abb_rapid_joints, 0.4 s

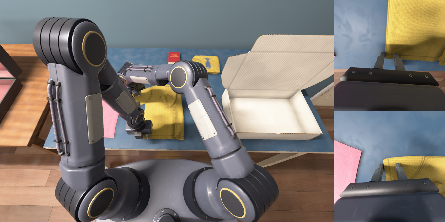R joints -29 84 17 52 -47 55 32, 551 175 15, 18 4 -98, 47 -88 5, 36. L joints -28 48 -18 132 -21 7 35, 313 112 14, 0 -7 -100, -1 -100 7, 26. Torso joints 519. Base. Head 0 60. Camera 39 0 736, 50 0 -87, 0 -100 0
T_ROB_R: MoveAbsJ [-28.6,83.9,16.8,52.1,-47.5,55.1,32.2], vmax, fine, tool0;
T_ROB_R: g_MoveTo 35.8;
T_ROB_L: MoveAbsJ [-27.9,47.6,-17.9,131.5,-21.0,7.1,35.2], vmax, fine, tool0;
T_ROB_L: g_MoveTo 26.3;
Set_torso [519.2];
Set_base [0.0,0.0,0.0];
Set_head [0.0,60.2];

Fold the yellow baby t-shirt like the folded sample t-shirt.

T_ROB_R: MoveAbsJ [-28.4,84.1,16.9,52.0,-47.3,55.1,31.8], vmax, fine, tool0;
T_ROB_R: g_MoveTo 29.8;
T_ROB_L: MoveAbsJ [-27.9,47.9,-17.8,131.4,-20.9,7.2,35.3], vmax, fine, tool0;
T_ROB_L: g_MoveTo 23.2;
Set_base [0.2,-0.1,0.0];
